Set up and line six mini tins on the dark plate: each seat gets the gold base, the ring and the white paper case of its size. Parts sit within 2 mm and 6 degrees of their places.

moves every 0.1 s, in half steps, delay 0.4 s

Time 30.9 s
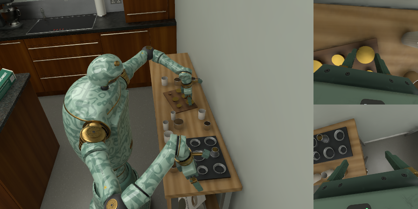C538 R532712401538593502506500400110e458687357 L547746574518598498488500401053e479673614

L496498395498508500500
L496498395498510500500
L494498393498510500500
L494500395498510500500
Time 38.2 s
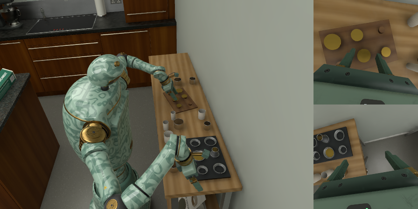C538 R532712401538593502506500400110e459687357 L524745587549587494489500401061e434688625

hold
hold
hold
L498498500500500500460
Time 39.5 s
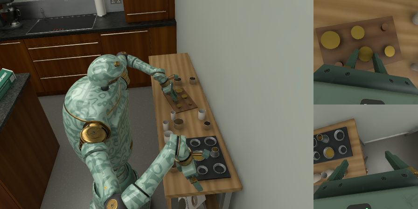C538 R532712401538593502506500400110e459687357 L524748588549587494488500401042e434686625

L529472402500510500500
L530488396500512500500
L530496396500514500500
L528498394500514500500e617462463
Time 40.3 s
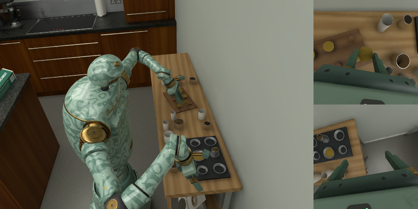C538 R532712401538593502506500400110e459687357 L532735559548587489476500403042e462677622

L530498396498516498500e582486422
L530498396500516500500e574486421
L530498396500518500500e566494415
L530498394498518498500e556498418
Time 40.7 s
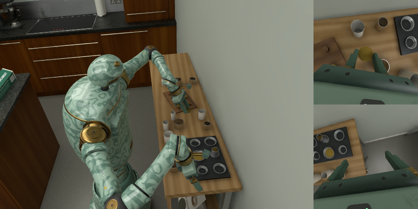C538 R532712401538593502506500400110e459687357 L539735535546587483466500406042e486671609

L532500394498518498500e551502413
L532498394498516498500
L530500396498516500500
L532498396498516500500
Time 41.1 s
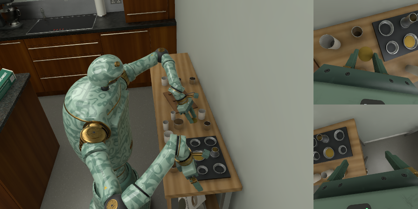C538 R532712401538593502506500400110e459687357 L545735511544587478454500411042e503668591

L532498396500514498500
L532496396500514498500
L532496396498514498500
L532498394498514498500
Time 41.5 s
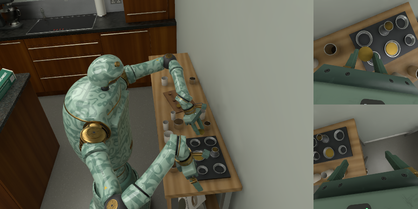C538 R532713401538593502506500400110e459687357 L552735488541587472443500418042e513669571

L534500396498512498500
L531502406498510498500
L526504424498508498500
L518508451498506498500
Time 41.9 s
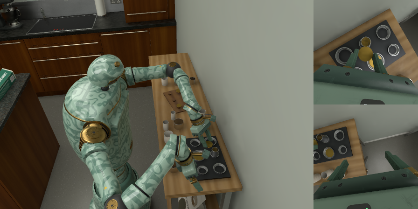C538 R532712401538593502506500400110e459687357 L558735464537587468435500424042e517672550

L512510475498506498500
L507506492
hold
hold
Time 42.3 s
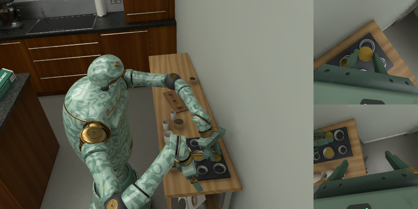C538 R532713400538593502506500400110e459687357 L564736443534587465429500430042e515677528

hold
L500500502
hold
L502500502
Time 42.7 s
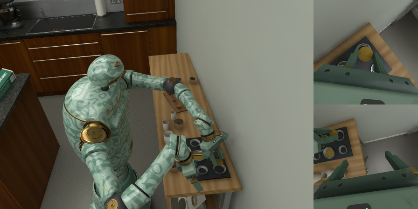C538 R532712401538593502506500400110e459687357 L565737440534587463427500432042e514679524

hold
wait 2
L502508498
L506518496
L508528495
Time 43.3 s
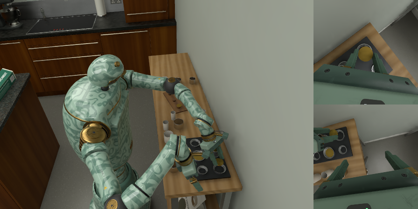C538 R532712401538593502506500400110e459687357 L566737440534587463427500431042e514680524

L506532496
L502530498
L500524500
L500516500
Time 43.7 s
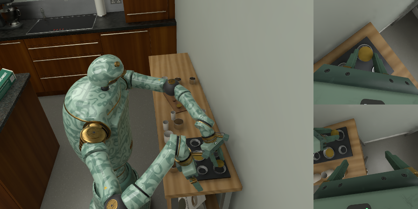C538 R532712401538593502506500400110e459687357 L567740440534587464427500431042e513681523

L498510500
L498504500
hold
hold
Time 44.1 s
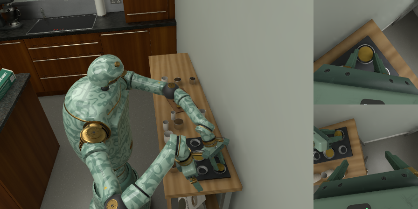C538 R532712401538593502506500400110e459687357 L567747439534587464427500431042e512686520

L500500502500500500512
hold
hold
hold
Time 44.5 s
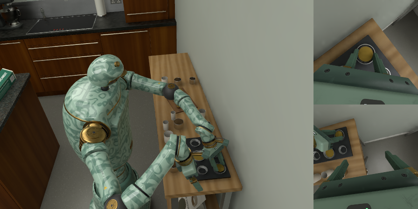C538 R532712401538593502506500400110e459687357 L567748439534587464427500431042e512686520

L500492502500498500500
L500476504
L492458521500496502500
L484448551502494502500
L476452576502492502500
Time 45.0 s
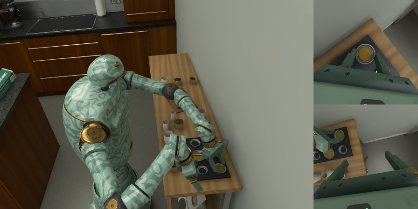C538 R532712401538593502506500400110e459687357 L567747439534587464427500432054e512686520

L471468594502492502500
L468484604502490504500
L468494606504490504500
L468500604504490504500e493474594
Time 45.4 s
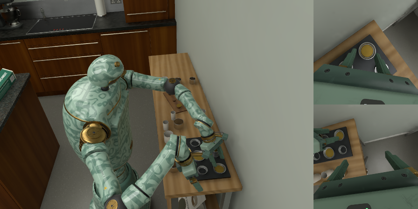C538 R532713400538593502506500400110e459687357 L566740444535587465429500429054e515680528

L468502606504488504500
L466500606504488504500
L468500604504488506500
L468500604504486506500
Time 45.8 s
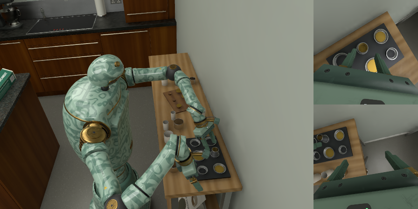C538 R532712401538593502506500400110e459687357 L560735466537588469435500424054e517673550

L468500604504486504500
L466500606504486504500
L466500604502488504500
L468500604502488504500e444494582
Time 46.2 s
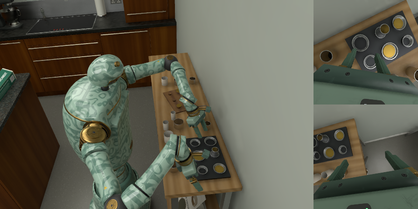C538 R532712401538593502506500400110e459687357 L553735489537589474442500419054e513669571

L468500604504486506500
L468500604504486506500
L468500604504488504500
L468500606502488504500
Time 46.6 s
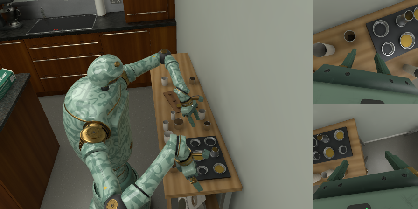C538 R532712401538593502506500400110e459687357 L546735511537590478450500413054e504668590

L468500604502490504500
L468504602502490504500
L468510602502490504500
L471520592502490502500
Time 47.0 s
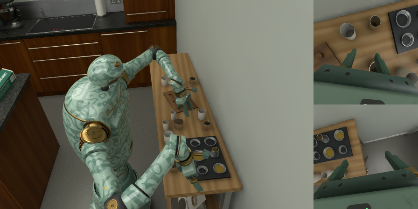C538 R532712401538593502506500400110e459687357 L540735534536592483459500409054e489669607

L474532576502492502500
L482536553502494502500
L492532525502494502500
L497520508
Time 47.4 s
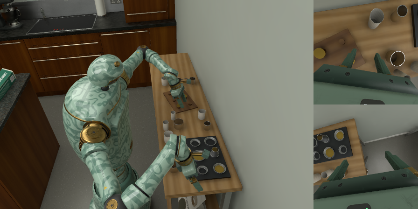C538 R532712401538593502506500400110e459687357 L533736557535593487466499406054e469674620

L500508502
hold
hold
hold
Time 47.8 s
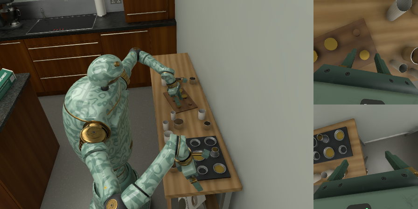C538 R532712401538593502506500400110e459687357 L529742568535593489470500405054e458679623

hold
hold
L500498498
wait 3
L494506500500500500497
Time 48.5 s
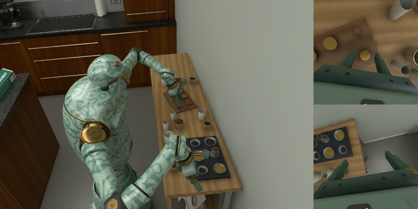C538 R532712401538593502506500400110e459687357 L530744569535593490471500404054e459679623

L492514501
L494518502
L496520500
L498514500
L500508500
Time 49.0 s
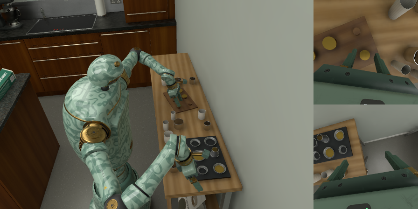C538 R532712401538593502506500400110e459687357 L529745569535593490471500404051e459679623

hold
hold
hold
L498500500500500500460
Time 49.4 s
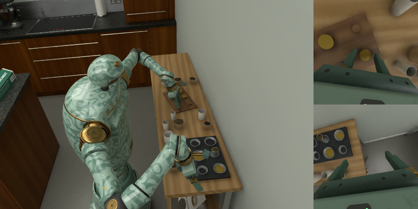C538 R532712401538593502506500400110e459687357 L529749569535593490471500404051e459679623

L498500500500500500460
L498498500500500500461
L500498502
L500490500
L500474498
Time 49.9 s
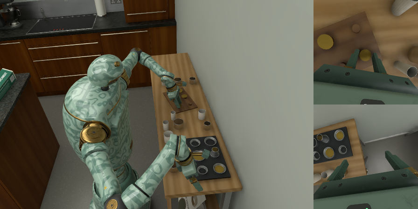C538 R532712401538593502506500400110e459687357 L528749569535593490471500404033e459679623

L501458480500504500500
L506448446500506500500e543476489
L510454417500508500500
L513470401502510500500
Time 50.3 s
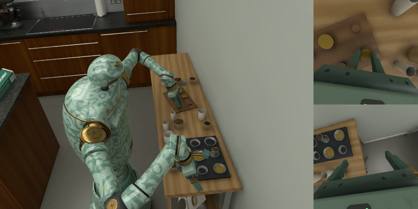C538 R532712401538593502506500400110e459687357 L528748569535593490471500404033e459679623

L512488395500510502500
L514494393498512500500
L514498393498512500500e591476435
L512500391500514500500e590476420
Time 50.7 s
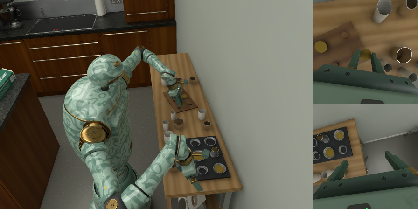C538 R532712401538593502506500400110e459687357 L530738555534593488467500406033e467675620

L512498391500514500500e580482418
L512498391498514498500
L514500391498514498500
L516500391498514500500
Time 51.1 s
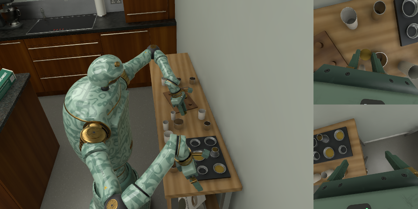C538 R532713401538593502506500400110e459687357 L533737531532594486459500409033e488669607

L514500393498514500500
L512498391498516498500
L514498391498516498500e533504402
L516498391498514500500e525502402
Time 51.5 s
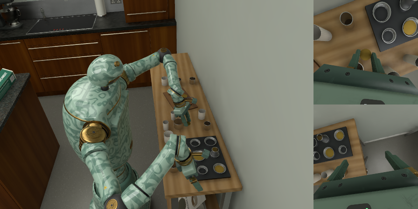C538 R532712401538593502506500400110e459687357 L536737507531594483449501414033e505666588

L516500391498514500500
L514498391498514498500
L514498391498512498500
L516498391498510498500
